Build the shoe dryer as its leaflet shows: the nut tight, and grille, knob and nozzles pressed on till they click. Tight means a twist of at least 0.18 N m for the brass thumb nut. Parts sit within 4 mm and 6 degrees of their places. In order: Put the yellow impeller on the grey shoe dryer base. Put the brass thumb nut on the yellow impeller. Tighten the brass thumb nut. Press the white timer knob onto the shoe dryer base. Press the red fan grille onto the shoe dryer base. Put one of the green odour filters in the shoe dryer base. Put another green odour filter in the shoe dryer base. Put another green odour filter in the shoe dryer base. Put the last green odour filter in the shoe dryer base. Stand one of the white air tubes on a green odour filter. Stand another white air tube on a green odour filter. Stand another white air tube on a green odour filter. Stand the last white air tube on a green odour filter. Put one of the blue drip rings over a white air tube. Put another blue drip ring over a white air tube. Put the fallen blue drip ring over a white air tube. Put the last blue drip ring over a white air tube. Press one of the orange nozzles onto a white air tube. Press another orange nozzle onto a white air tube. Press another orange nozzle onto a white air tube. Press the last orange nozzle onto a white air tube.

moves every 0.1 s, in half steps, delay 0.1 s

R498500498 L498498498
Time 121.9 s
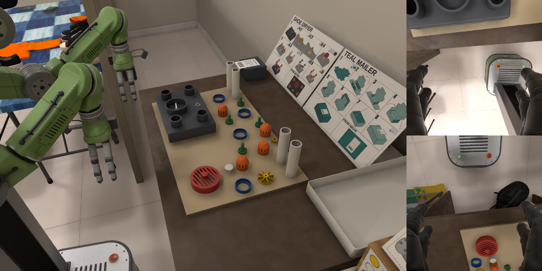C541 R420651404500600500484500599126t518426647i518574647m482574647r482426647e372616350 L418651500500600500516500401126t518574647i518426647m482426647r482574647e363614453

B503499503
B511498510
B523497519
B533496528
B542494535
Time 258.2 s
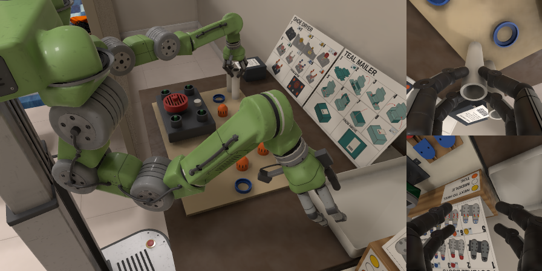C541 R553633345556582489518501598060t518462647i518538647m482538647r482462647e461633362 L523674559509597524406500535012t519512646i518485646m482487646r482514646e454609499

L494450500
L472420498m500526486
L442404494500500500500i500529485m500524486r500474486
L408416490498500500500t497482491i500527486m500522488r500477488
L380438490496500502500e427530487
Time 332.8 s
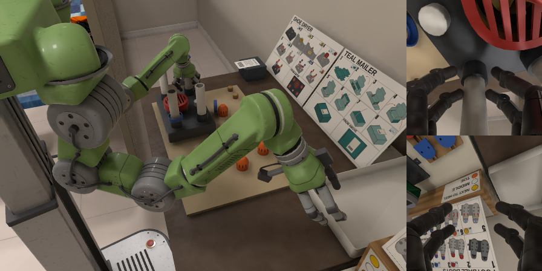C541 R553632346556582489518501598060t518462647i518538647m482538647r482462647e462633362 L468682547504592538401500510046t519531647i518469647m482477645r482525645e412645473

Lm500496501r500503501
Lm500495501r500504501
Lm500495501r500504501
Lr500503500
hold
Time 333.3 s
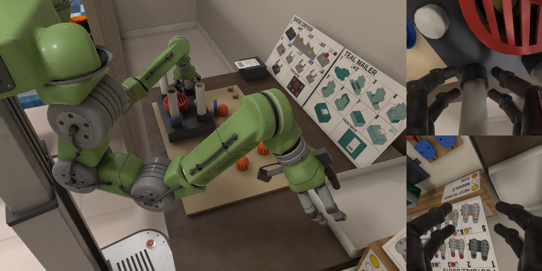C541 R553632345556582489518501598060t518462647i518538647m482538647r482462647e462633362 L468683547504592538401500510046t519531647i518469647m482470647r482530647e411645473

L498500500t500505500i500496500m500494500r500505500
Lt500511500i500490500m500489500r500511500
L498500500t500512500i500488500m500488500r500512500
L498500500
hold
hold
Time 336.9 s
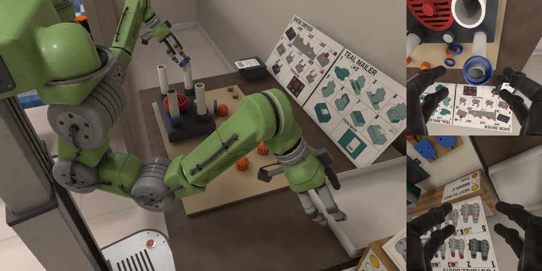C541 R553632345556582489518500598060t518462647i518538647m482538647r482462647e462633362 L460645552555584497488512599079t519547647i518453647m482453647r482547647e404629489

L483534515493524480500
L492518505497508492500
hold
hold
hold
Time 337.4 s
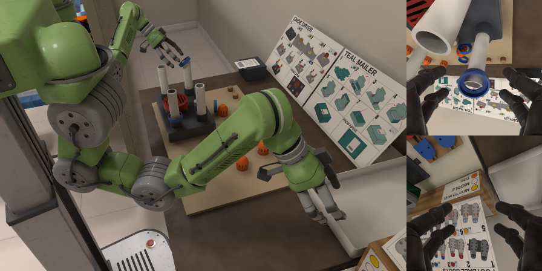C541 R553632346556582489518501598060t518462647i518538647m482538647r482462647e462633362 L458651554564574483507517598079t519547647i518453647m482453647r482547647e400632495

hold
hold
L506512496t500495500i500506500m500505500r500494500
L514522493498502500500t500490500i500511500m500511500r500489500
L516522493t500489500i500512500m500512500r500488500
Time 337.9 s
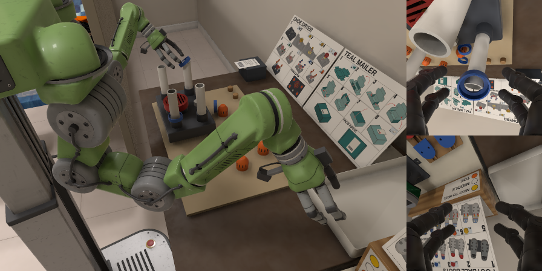C541 R552632346556582489518501598060t518462647i518538647m482538647r482462647e462633362 L459653554564574482507517598073t519545647i518456647m482455647r482544647e401632495

L514518495t500489500i500511500m500512500r500489500
L508510495t500498500i500504500m500504500r500496500
Lt500495499i500509499m500509499r500491499
L498500498t500492498i500514497m500515497r500485497
Lt500490497i500515496m500518496r500482496
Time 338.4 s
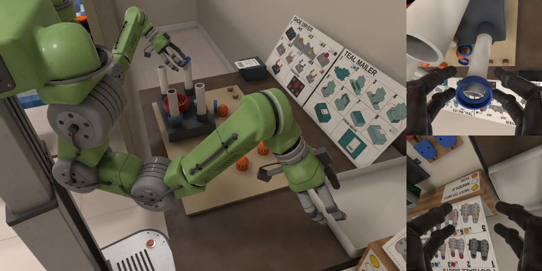C541 R553632346556582489518501598060t518462647i518538647m482538647r482462647e462633362 L462656553564574482507518598047t519533646i518470646m482465647r482534647e402635494

Lt500493498m500517496
Lt500504502i500491503m500504500r500497501
Lr500496500
Li500490503m500505500r500495500
hold
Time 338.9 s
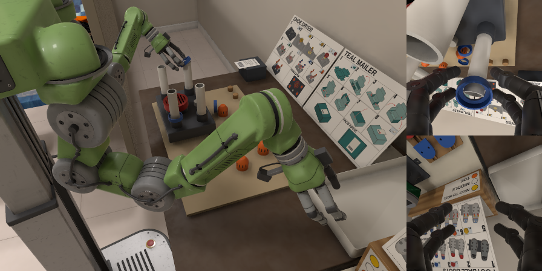C541 R553632346556582489518501598060t518462647i518538647m482538647r482462647e462633362 L462656553564574482507518598043t519530647i518471647m482465647r482535647e402635494

L494492500502500504500m500507500r500493500
L492484501503498510500m500508499r500492499
L496476500505496520500
L500472494506490528500m500509499r500491499
L505472488507474539500m500509498
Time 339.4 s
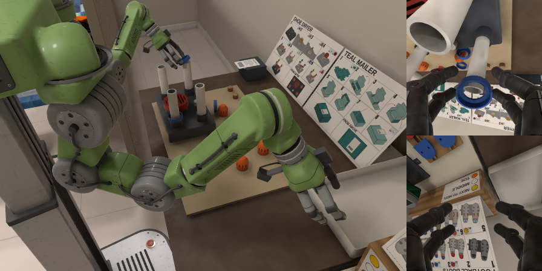C541 R552632346556582489518501598060t518462647i518538647m482538647r482462647e462633362 L461653553556582485503516599045t519531647i518470647m482466647r482534647e403632495

L509476485505458544500m500510498r500490498
L515480481501438548500m500511498r500489498
L520488477495420548500m500511498
L519492479489410539500r500488498
L521494485488406529500m500512498
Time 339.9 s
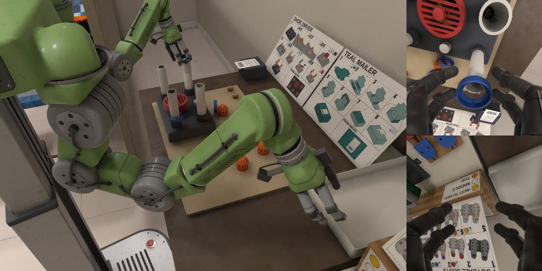C541 R553632345556582489518501598060t518462647i518538647m482538647r482462647e462633362 L463649549519598505446507584045t519531647i518470647m482466647r482534647e412623489

L519498489491404517500m500513497r500487497
L517502491494408506500r500486497
L511502493498424500500m500514497e512490497
L506500494500446500500r500485497e510500501
L504500496500470500500m500515497
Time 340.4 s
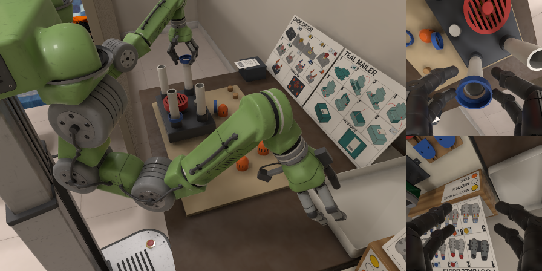C541 R553632346556582489518501598060t518462647i518538647m482538647r482462647e462633362 L468649547504600506402503518045t519531647i518470647m482466647r482534647e418613488

Lr500484496
Lm500516497
L498498500r500483496
Lm500517496r500483496
Lr500482496
Lm500518496
L498496498
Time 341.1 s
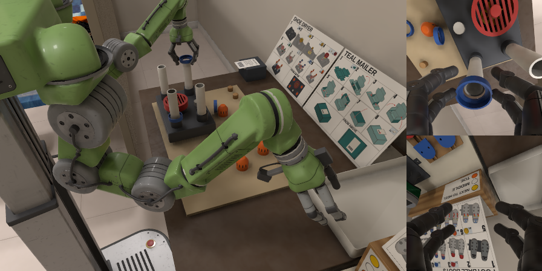C541 R553632346556582489518501598060t518462647i518538647m482538647r482462647e462633362 L468649547503600506401503510045t519531647i518470647m482466647r482534647e419613488

Lm500519496r500481496
Lm500519495r500480495
Lm500520495
hold
L498502496508500499500m500521495r500479495
L497506490522500497500
L495508488526500498500m500522495r500478495
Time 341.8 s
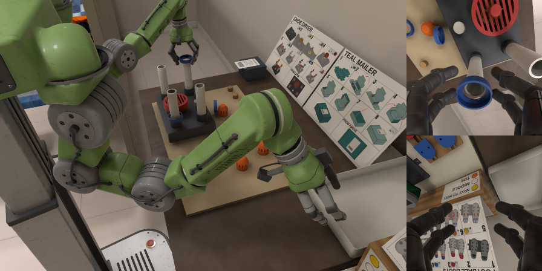C541 R553632346556582489518501598060t518462647i518538647m482538647r482462647e462633362 L468649547504600509401503510045t519531647i518470647m482466647r482534647e419614487

L495510492516500497500r500478494
L498510500506500498500m500523494r500477494
L500508504
L500508506r500476494
L498510502m500524494
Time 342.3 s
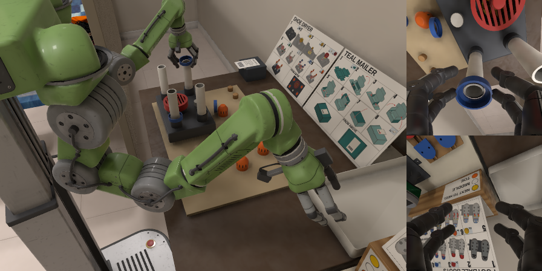C541 R553632345556582489518501598060t518462647i518538647m482538647r482462647e462633362 L468652546505597522401503510045t519531647i518470647m482466647r482534647e416622481

L498506498
Lm500525494r500475494
Lm500525493r500474493
L498500500m500526493
hold
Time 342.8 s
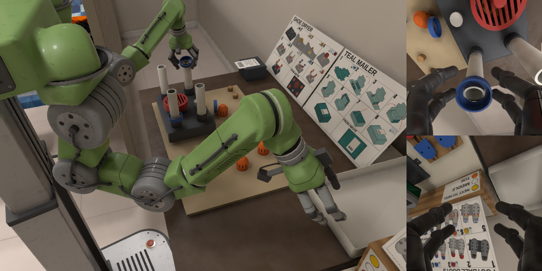C541 R553632345556582489518500598060t518462647i518538647m482538647r482462647e462633362 L468653546505597522401503510045t519531647i518470647m482466647r482534647e416622481

Lr500473493
Lm500527493
L498502500r500472492
Lm500528492e507514509
Le506514506
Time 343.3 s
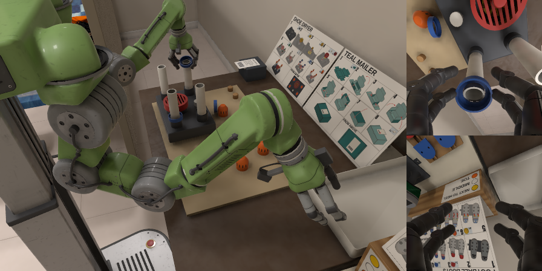C541 R553632345556582489518501598060t518462647i518538647m482538647r482462647e462633362 L468653547505597522401503510045t519531647i518470647m482466647r482533647e416622481

Lm500529492r500471492
hold
Lr500471492
L496506498502500500500m500530492r500470491
L496524498508500501500m500530491
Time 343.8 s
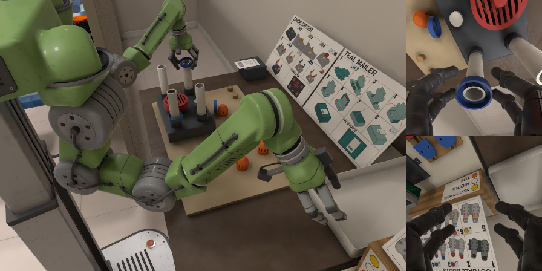C541 R553632346556582489518501598060t518462647i518538647m482538647r482462647e463634362 L468654547505598521401503510045t519531647i518470647m482466647r482533647e417624482

L498544498514500501500m500531491r500469491
L500560498518500501500
L500570500518498501500r500469491
L498574500516498499500m500532490r500468490
L498572500512500499500
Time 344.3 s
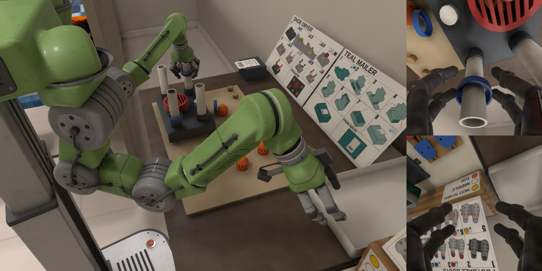C541 R553632345556582489518501598060t518462647i518538647m482538647r482462647e463634362 L468667547504594533400500510045t519531647i518470647m482467647r482533647e414635476

L498564500
L498552500m500533490r500467490
L498538500
L498524500m500534489r500467489
Lr500466489
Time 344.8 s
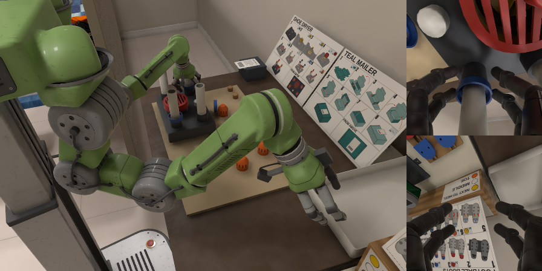C541 R553632345556582489518501598060t518462647i518538647m482538647r482462647e463634362 L468683547504592538400500510045t519531647i518470647m482467647r482533647e411643473

hold
Lm500535489
Lr500465489
Lt500505500i500495500m500531490r500469490
Lt500510500i500489500m500525492r500475492
Lt500512500i500488500m500521494r500479494
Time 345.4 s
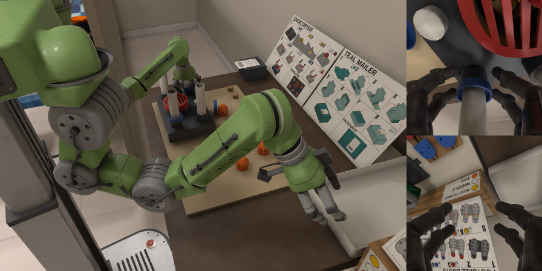C541 R553632345556582489518501598060t518462647i518538647m482538647r482462647e463634362 L468684547504592538400500510050t519534647i518467647m482467647r482533647e410644472

Lm500519494r500481494
Lm500518495r500482495
Lm500516496r500484496
Lm500514497r500486497
Lm500512498r500488497
Lm500511498r500489498
Lm500509499r500491498
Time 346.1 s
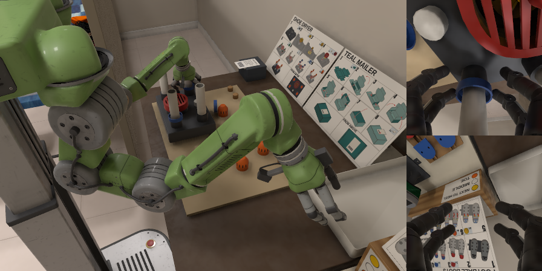C541 R553632345556582489518501598060t518462647i518538647m482538647r482462647e463634362 L468684547504592538400500510071t519544647i518457647m482466646r482534646e410644472

Lm500507499r500493499
Lm500505499r500494499
Lm500504499r500496499
Lm500502500r500498500
Lm500501500r500499500
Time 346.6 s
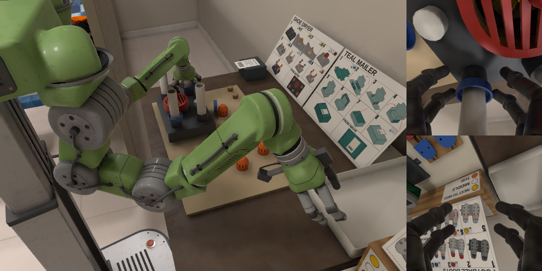C541 R553632345556582489518501598060t518462647i518538647m482538647r482462647e463634362 L468684547504592538400500510071t519544647i518457647m482465646r482535646e410644472

Lm500499500r500501500
Lm500498500r500502500
Lm500497500r500504500
Lm500495501r500505501
Lm500494501r500506501
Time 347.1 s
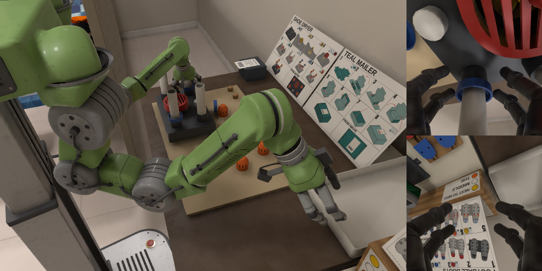C541 R553632345556582489518501598060t518462647i518538647m482538647r482462647e463634362 L468684547504592538400500510071t519544647i518457647m482463646r482538646e410644472

hold
Lm500497500r500503500
hold
hold
R498496500e496492502 L498496500e500500500
R498484500e496482502 L498484500e500488500
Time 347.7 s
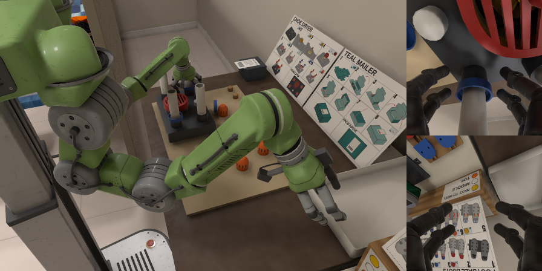C541 R553632345556582489518501598060t518462647i518538647m482538647r482462647e463634362 L468684547504592538400500510071t519544647i518457647m482457647r482543647e410644472

R498468500e502472500 L498468500e502474500
R498456498e506464498 L498458498e504468502
R498460498e504466500 L498462498e502468502
R498466500e502468500 L498466500e502468502
R498470500e500470500 L498468500e502468502
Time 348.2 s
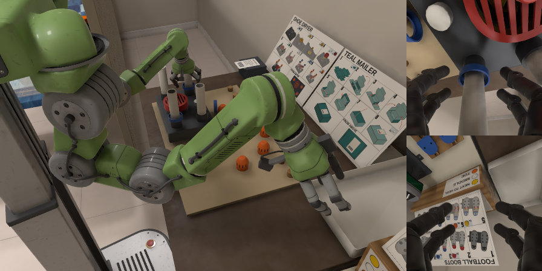C541 R553624345556582489518501598060t518462647i518538647m482538647r482462647e463626362 L468675547504592538400500510071t519544647i518457647m482457647r482543647e411638473

R498472500e500472500 L500472500e500468500
R496484500e494478502 L498484500e498474498
Re496490502 Le500490500
Re500498502 Le500500500
hold
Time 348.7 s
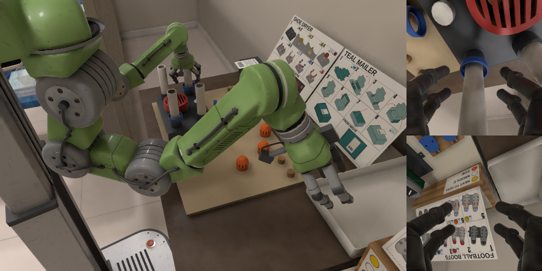C541 R552619345556582489518501598060t518462647i518538647m482538647r482462647e462620362 L468671547504592538400500510071t519544647i518457647m482457647r482543647e410631472

hold
L498472498
L498440498
L500404500
L502380500498500502500
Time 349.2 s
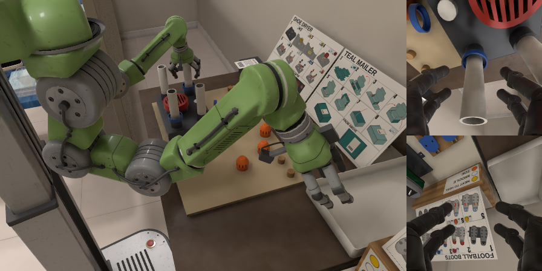C541 R553619346556582489518501598060t518462647i518538647m482538647r482462647e462620362 L468662547504592538401500510071t519544647i518457647m482457647r482543647e411629473

L514370495494498502500
L533382490488498501500
R500498500 L563444484484496503500
L588514478482496503500
L582572479482496501500
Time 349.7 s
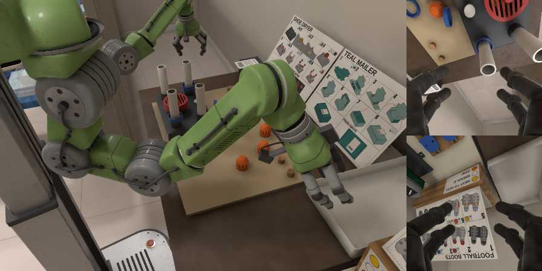C541 R553619345556582489518501598060t518462647i518538647m482538647r482462647e462620362 L479638544502596529400500508071t519544647i518457647m482457647r482543647e422611480

L563604484482496501500
L547622485482498499500
L539624487484498499500
L533624490486498499500
L529616492488498497500
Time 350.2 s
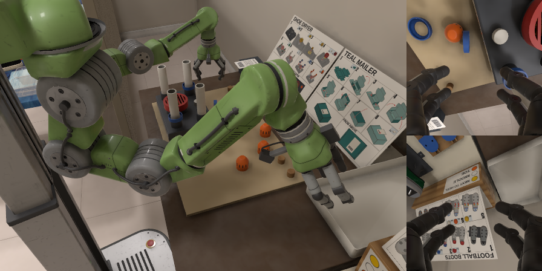C541 R553619346556582489518501598060t518462647i518538647m482538647r482462647e462620362 L494668540499599513400498505071t519544647i518457647m482457647r482543647e433613485

L518592495492498497500
L510560497496498498500
L502530498
hold
hold
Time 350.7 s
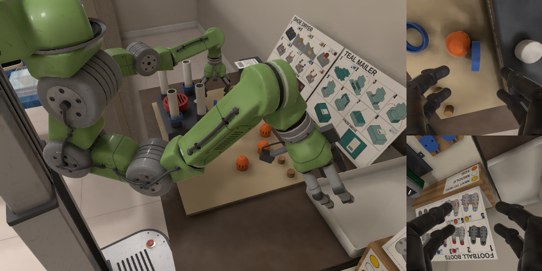C541 R553619346556582489518501598060t518462647i518538647m482538647r482462647e462620362 L499686539499600507400499503071t519544647i518457647m482457647r482543647e437617488

L496500500
Lt500498500i500503500m500503500r500497500
L498504500500500498500t500492500i500508500m500508500r500492500
L498506500t500488500i500512500m500512500r500488500
L496506500t500488500i500512500m500512500r500488500
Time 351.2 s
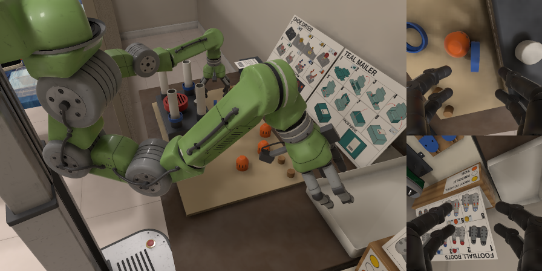C541 R553619346556582489518501598060t518462647i518538647m482538647r482462647e462620362 L498687539500600507400500503061t519539647i518462647m482461647r482539647e436618488

L496506500t500488500i500512500m500512500r500488500
L498506500t500497499i500503499m500503499r500497499
L498506500t500493498i500510498m500509498r500491498
L498504500t500496500i500504500m500504500r500496500
L498504498t500497500i500504500m500504500r500496500
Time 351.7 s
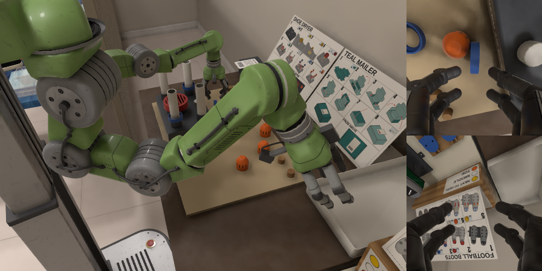C541 R553619345556582489518501598060t518462647i518538647m482538647r482462647e462620362 L498689539500600507400500503033t519525646i518476646m482475646r482525646e436619488

L498504498t500493499i500509498m500509498r500491498
Lt500499500i500501500m500501500r500499500
L498500500t500501501i500498501
hold
Lm500498501r500502501
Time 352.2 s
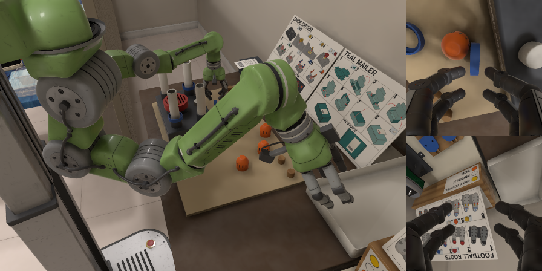C541 R553619345556582489518501598060t518462647i518538647m482538647r482462647e462620362 L498690539500600507400500503028t519522647i518479646m482479646r482522646e436619488

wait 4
L498496500
hold
hold
hold
L498510498t500494500i500505500m500505500r500495500
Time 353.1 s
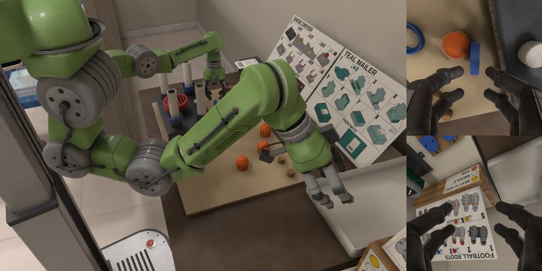C541 R553619345556582489518501598060t518462647i518538647m482538647r482462647e462620362 L498689539500600507400500503030t519523647i518477647m482477647r482523647e436619488

L498522498
L498522500t500494500i500505500m500505500r500495500
L498514500t500494500i500505500m500505500r500495500
L498506500t500494500i500505500m500505500r500495500
Lt500494500i500505500m500505500r500495500
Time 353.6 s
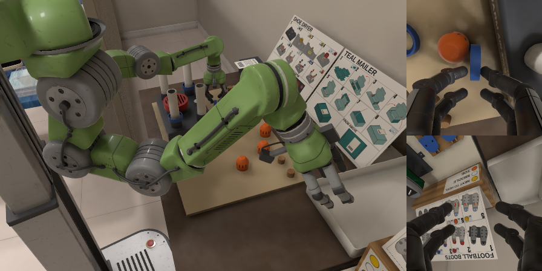C541 R553619346556582489518501598060t518462647i518538647m482538647r482462647e462620362 L498694539500600507400500503014t519514647i518484647m482484647r482517647e437620488

Lt500494500i500506500m500505500r500495500
Lt500499500i500501500m500505500r500495500
Lm500506500r500495500
Li500499499m500506500r500495500
Lm500506500r500494500
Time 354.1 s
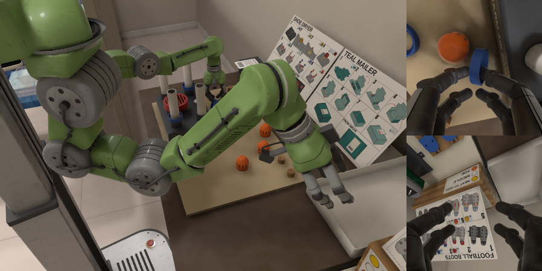C541 R553619345556582489518501598060t518462647i518538647m482538647r482462647e462620362 L498694539500600507400500503008t519511647i518487647m482491647r482509647e437620488

Lt500496498i500505498m500503498r500497498
Lt500492497i500511497m500508496r500492496
Lt500489495i500515494m500512493r500488493
L498494498i500513495m500512494r500488494
L498474498
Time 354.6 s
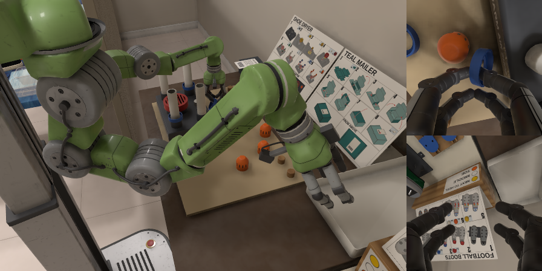C541 R553619345556582489518501598060t518462647i518538647m482538647r482462647e462620362 L498694539500600507400500503000t519507646i518490646m482495646r482506646e437620488

L498446498
L501414492500506506500e508472499
L507396478499514512500e522460497
L524414445501520518500
L538448414503524522500
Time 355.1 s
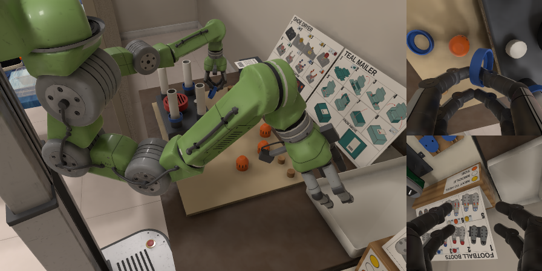C541 R553619346556582489518501598060t518462647i518538647m482538647r482462647e462619362 L500674535496600508401495510000t519507645i518491645m482495646r482506646e438615487

L541486396504530526500
L539510392506532528500
L527522390506532528500
L511524389508534527500
L493526389512534527500
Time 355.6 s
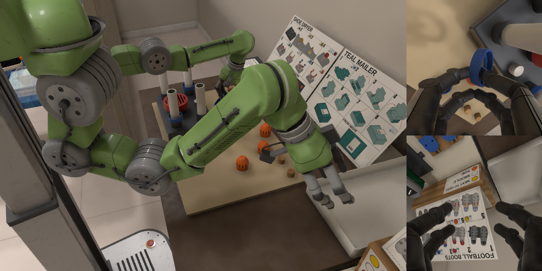C541 R553619345556582489518501598060t518462647i518538647m482538647r482462647e462619362 L509674507475595518412470536000t519507645i518491645m482495646r482506646e450609475

L477528390512532525500
L465530393513530523500
L457536399515530521500e480532433
L458554411515526519500e482538441
L465568430513522515500
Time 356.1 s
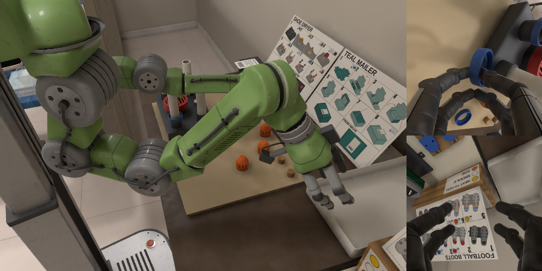C541 R553619345556582489518501598060t518462647i518538647m482538647r482462647e462619362 L502683478463584540435446554000t519507645i518491645m482495646r482506646e449614455

L477564458507516511500
L491546483504508506500
L496524496502504502500
hold
L496500500498500498500
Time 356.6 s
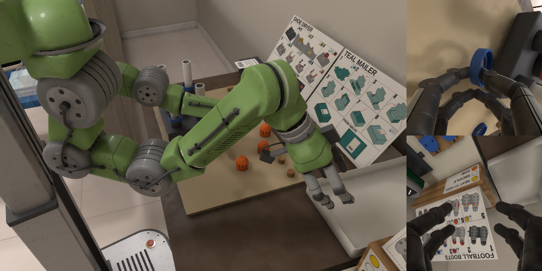C541 R553619345556582489518501598060t518462647i518538647m482538647r482462647e462620362 L498696471462578549446438556000t519507645i518491645m482495646r482506646e449620448

hold
L498500502498500498500
L498512502493500491500
L496522504487500485500
L496522504491500487500
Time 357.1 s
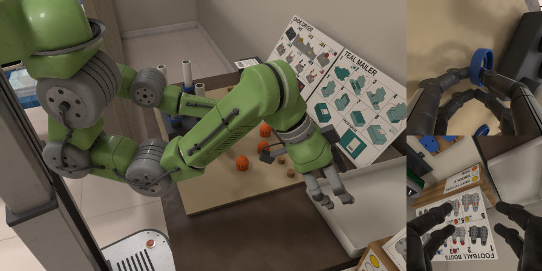C541 R553619345556582489518500598060t518462647i518538647m482538647r482462647e462620362 L498698470465582545443443559000t519507645i518491645m482495646r482506646e447622448

L496516502
hold
hold
L498500500
hold
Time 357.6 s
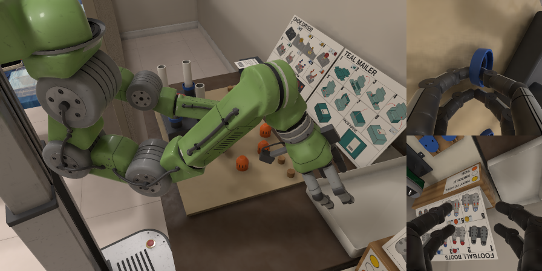C541 R553619345556582489518500598060t518462647i518538647m482538647r482462647e462620362 L498701471469585543440447560000t519507645i518491645m482495646r482506646e444625449

hold
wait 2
L496498502
hold
L498500502
hold
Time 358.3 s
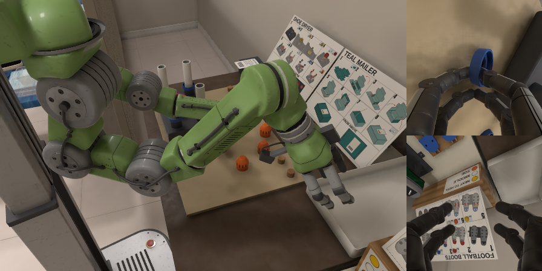C541 R553619345556582489518500598060t518462647i518538647m482538647r482462647e462620362 L497701471469585543440447560000t519507645i518491645m482495646r482506646e443625450

hold
Lt500496499i500506498m500506498r500494498
Lt500501500i500499500m500501500r500499500
Lm500499500r500501500
Lt500501500i500499500m500499500r500502500
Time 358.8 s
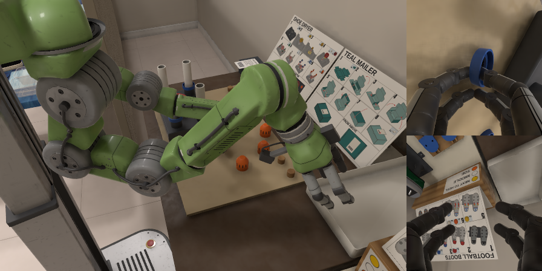C541 R553619345556582489518500598060t518462647i518538647m482538647r482462647e462620362 L498701471469585543440447560002t519508646i518490646m482494646r482507646e444625450

Lt500502500i500498500m500498500
Lt500503500i500497500m500497500r500503500
Lt500509500i500491500m500489500r500509500
Lt500512500i500488500m500486500r500513500
Lm500488500r500511500
Lt500506500r500507500
